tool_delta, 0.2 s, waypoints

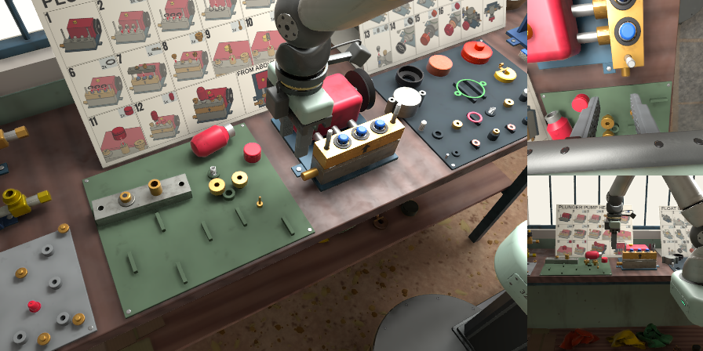R 56 516 455, 0 100 0, 44 0 -90, 39. Camera 621, 1 80 60, 100 -1 0

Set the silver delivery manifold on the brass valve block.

R451488502500500502500
